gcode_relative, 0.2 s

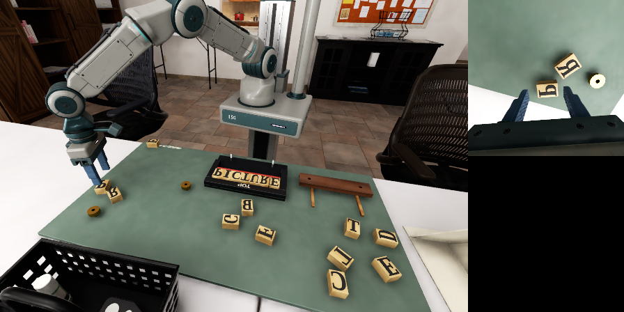R 641 -282 74, -1 0 -100, 85 53 0, 58. Base. Camera 927 263 476, -75 -32 -57, -40 92 1

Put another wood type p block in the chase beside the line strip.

G91 G1 X4.3 Y-5.5 Z-3.4 A-0.1 B0.1 C0.6 S57.9
